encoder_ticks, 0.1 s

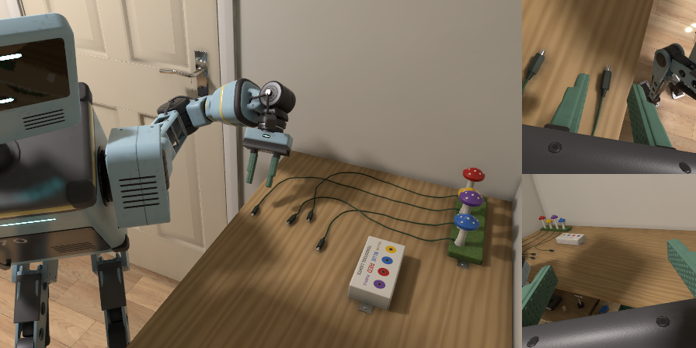R joints 107 60 -30 131 -63 42 -8, 405 -111 316, 23 97 -7, 97 -22 11, 110. L joints -46 10 107 119 -48 101 -72, 41 514 77, 54 -33 -77, -53 -85 0, 39. Torso joints 251. Base. Camera 921 326 685, -82 18 -55, 21 98 1
3264,2727,1709,3544,1326,2527,1952,110,1530,2166,3267,3408,1503,3194,1233,39,251,0,0,2048

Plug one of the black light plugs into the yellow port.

3264,2727,1709,3544,1326,2527,1952,110,1559,2158,3225,3448,1463,3165,1238,26,251,0,0,2048
